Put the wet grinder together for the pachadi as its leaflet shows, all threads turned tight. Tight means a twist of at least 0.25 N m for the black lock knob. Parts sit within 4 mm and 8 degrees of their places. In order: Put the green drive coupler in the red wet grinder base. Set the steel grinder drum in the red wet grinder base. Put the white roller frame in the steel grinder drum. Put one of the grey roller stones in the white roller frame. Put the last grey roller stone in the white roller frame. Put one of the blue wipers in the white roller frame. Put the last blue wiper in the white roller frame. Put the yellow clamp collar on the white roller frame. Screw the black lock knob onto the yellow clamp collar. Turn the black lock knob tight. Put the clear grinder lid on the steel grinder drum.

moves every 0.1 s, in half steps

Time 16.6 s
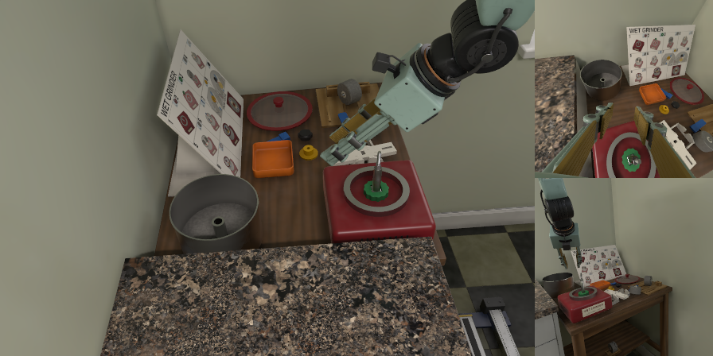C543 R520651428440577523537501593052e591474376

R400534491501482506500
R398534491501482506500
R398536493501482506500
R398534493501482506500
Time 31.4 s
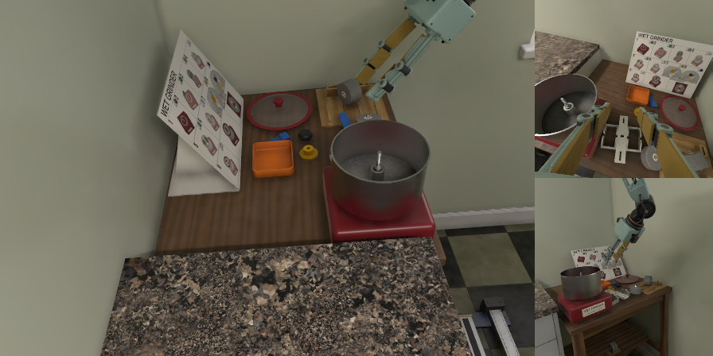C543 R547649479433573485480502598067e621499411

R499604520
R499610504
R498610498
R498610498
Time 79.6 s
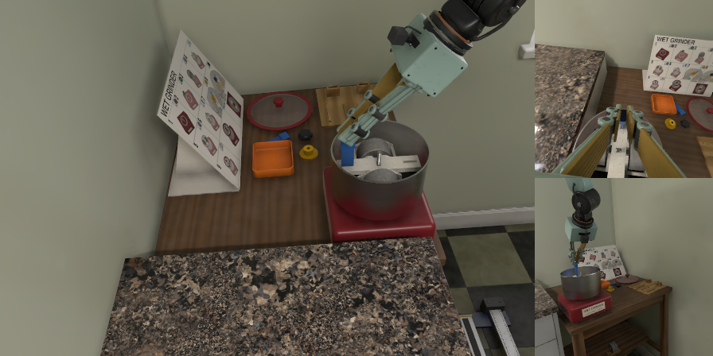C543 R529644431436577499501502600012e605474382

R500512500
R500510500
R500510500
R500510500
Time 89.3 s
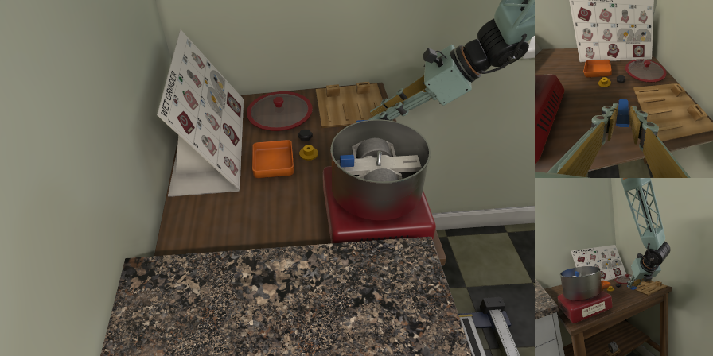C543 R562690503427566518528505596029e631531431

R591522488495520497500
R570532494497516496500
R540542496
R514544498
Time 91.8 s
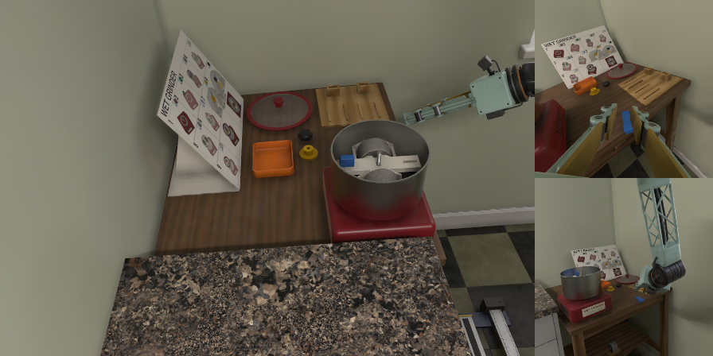C543 R582689500420550533555540574034e649534433

R514500496476532544500
R516504496476532544500
R516508496478530542500
R516508496478530542500
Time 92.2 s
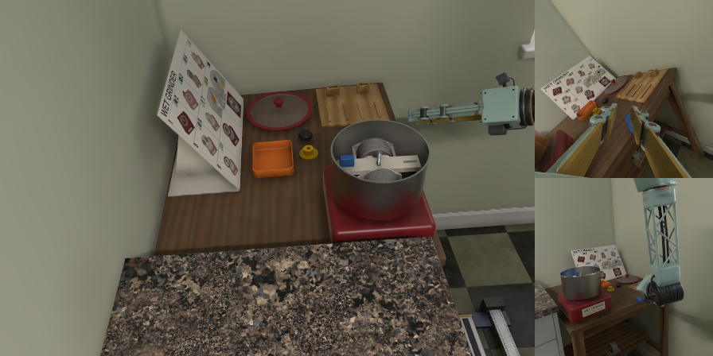C543 R585690499417533544554567551034e655545437

R516508496478532542500
R515512494478532542500
R514512496480532541500
R514512496478532542500
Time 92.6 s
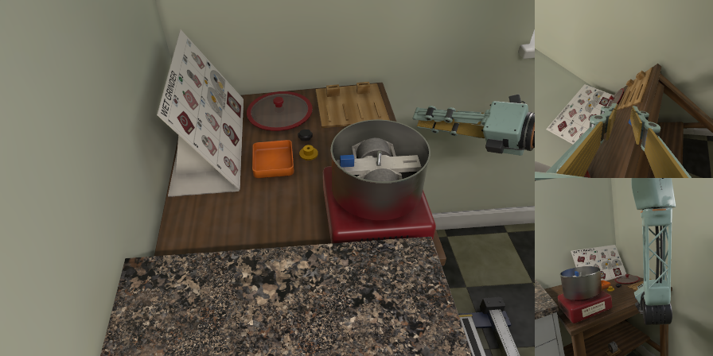C543 R589692498422519559540588526034e655556440

R512512496478532542500
R512512496478532542500
R508514497478532542500
R510524497483528537500
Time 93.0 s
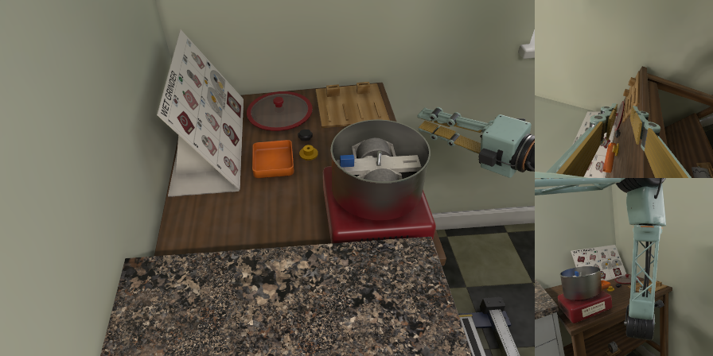C543 R591694497432510573516599502034e649567442

R518546495489520524500
R519562493494512513500
R511568494499506506500
R504556497
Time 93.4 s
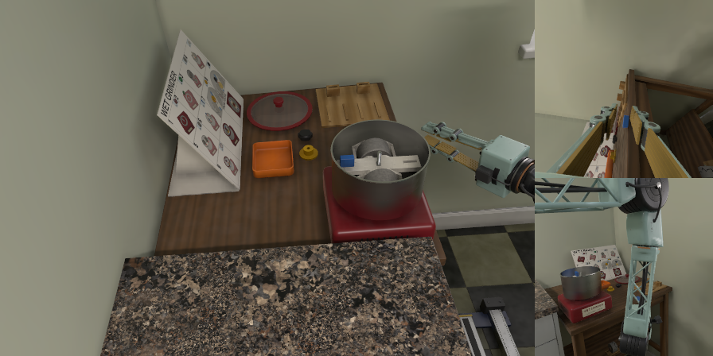C543 R594707496436507577508600497034e648581444

R502530500
hold
hold
R480500501498502500500
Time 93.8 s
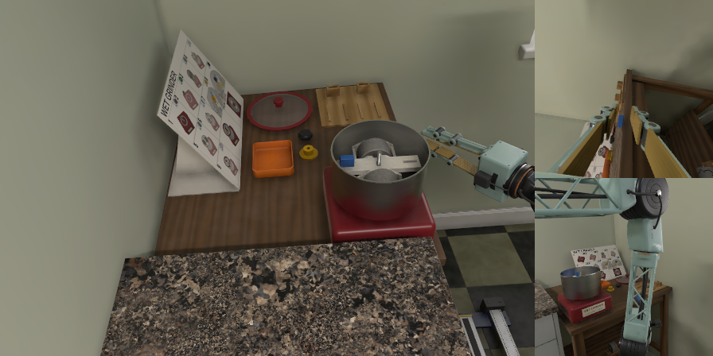C543 R594709496437507577507600498034e647586444

R460498502
R458498504500504500500
R474498502
R480500503
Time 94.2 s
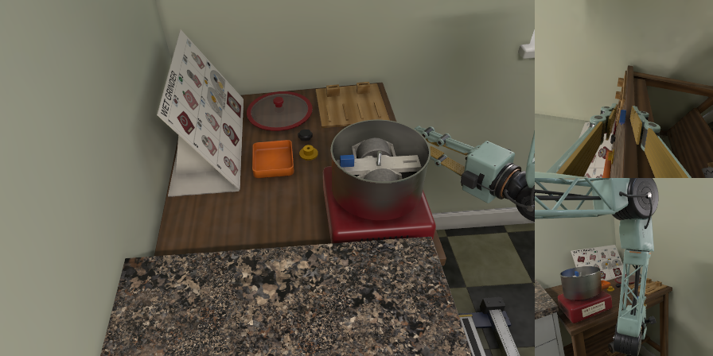C543 R586708497438506578507600497034e638585444

R482500503
R488500502
hold
hold
R500502500500500500466
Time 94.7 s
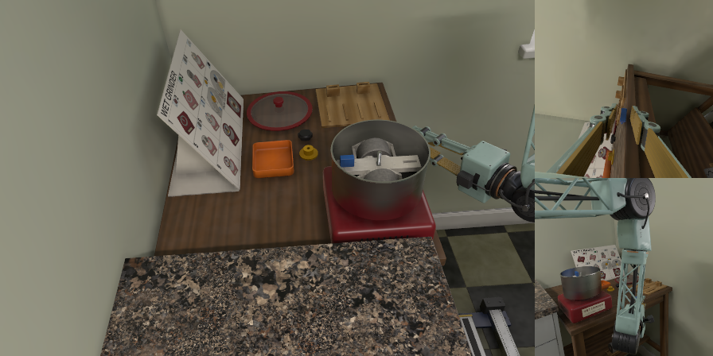C543 R584708497438506578507600497034e636585443

hold
R500500500
hold
hold
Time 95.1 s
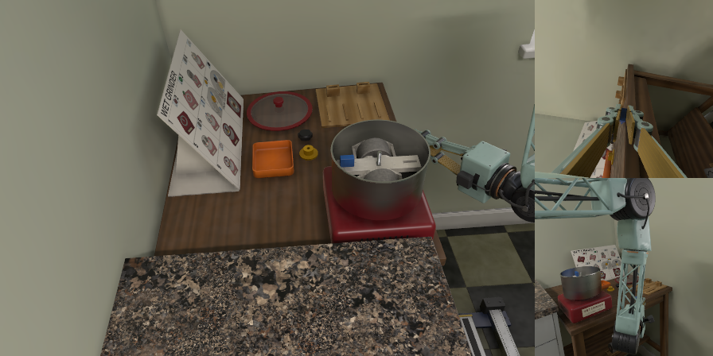C543 R584708497438506578507600497013e636586443

hold
hold
hold
R500462498
R497422496
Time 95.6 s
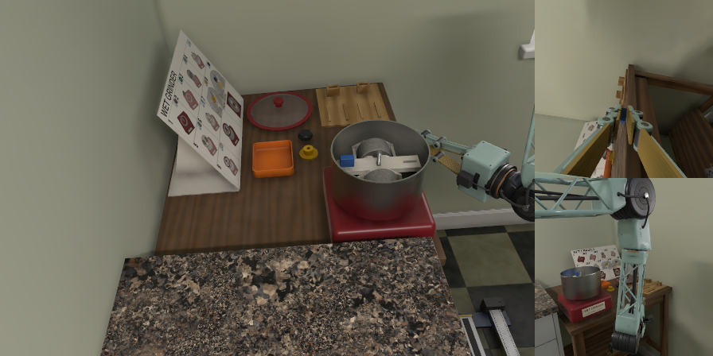C543 R584706497438506579506600498012e635583443

R494396487
R491396481500496500500
R491410477507490495500
R488430475514480486500
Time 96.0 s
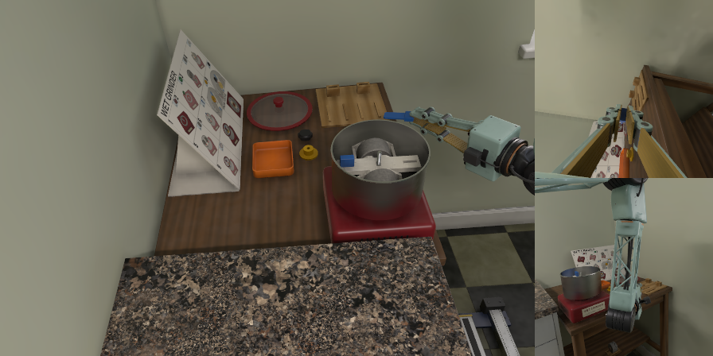C543 R583685493437508578510599498012e635561440

R488440472521468477500
R487438466524460470500
R483428454523456466500
R480418444523454464500
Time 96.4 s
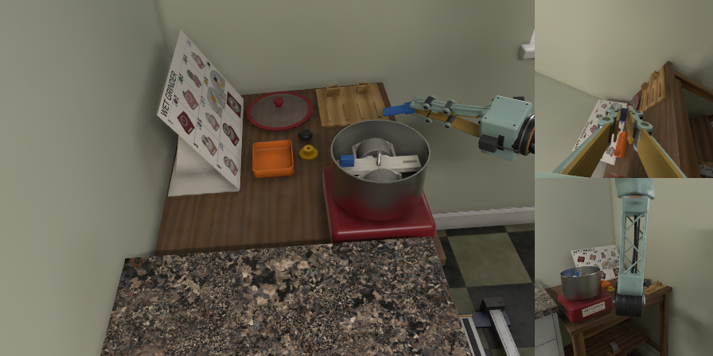C543 R580671485423511563529594518012e645544436

R479414440523456462500
R482414444523456464500
R480418444521458464500
R482418446521458466500
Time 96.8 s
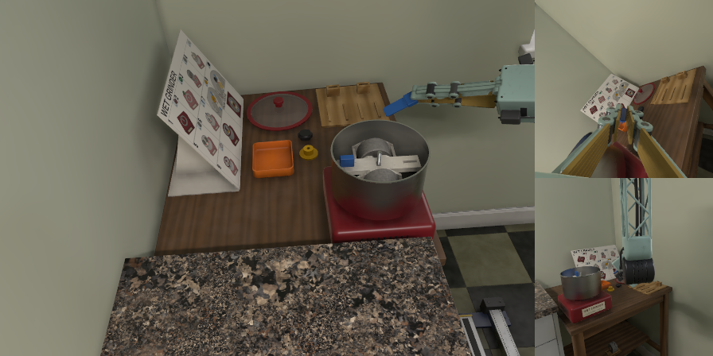C543 R576653473413524543543579544012e649516424

R480418444521460466500
R482418446521460466500
R480420446519462465500
R480420446521462464500
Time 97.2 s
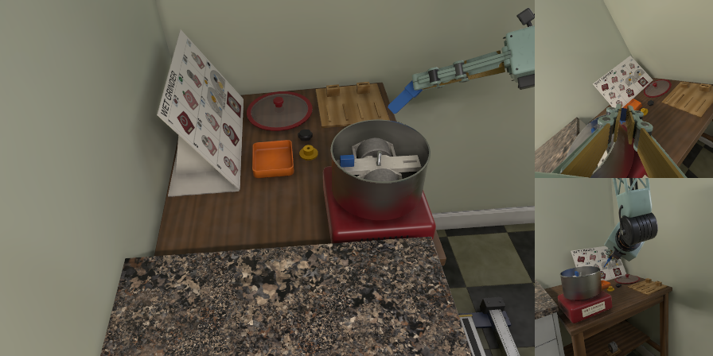C543 R572636461412540524545558568012e647489407

R480420444521462464500
R480420446521462464500
R480418446521460464500
R480416444521460464500
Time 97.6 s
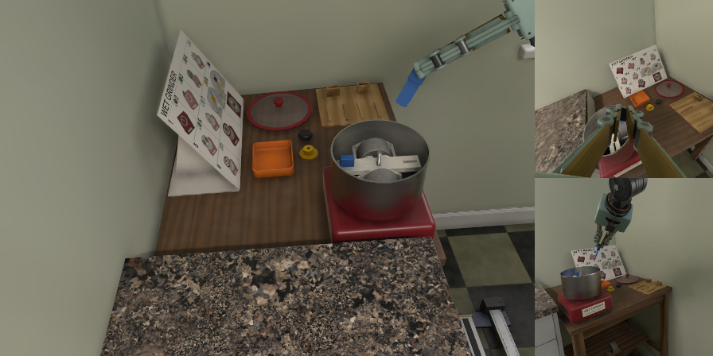C543 R568619449420559509535534587012e641467383

R479416442523460464500
R480422444523460462500
R480432450523460462500
R484456460521462464500
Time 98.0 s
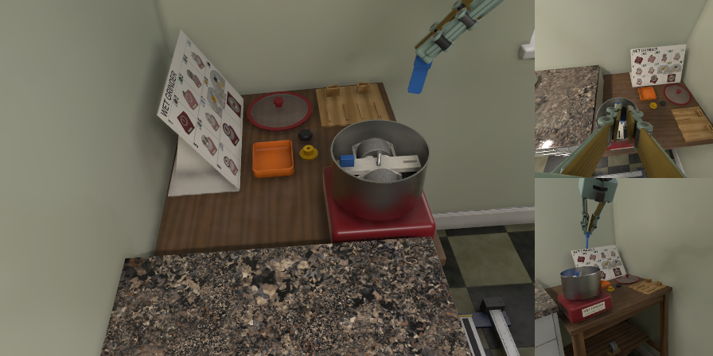C543 R564603437436577501515511598012e634451358

R487486468518470471500
R488540473510482484500
R491586479
R497612492
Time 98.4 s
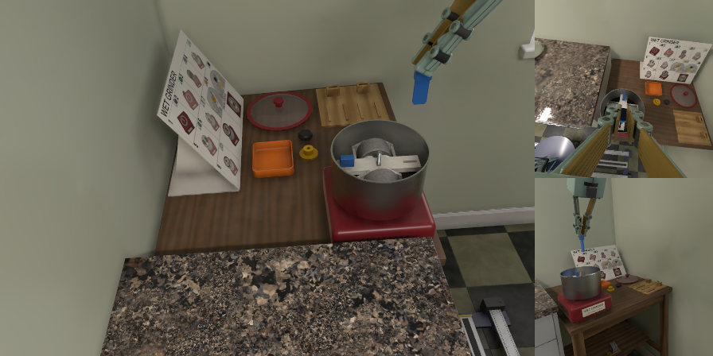C543 R561610431447585500501501600012e628450355

R502612498
R502612500
R500606500
R502586500
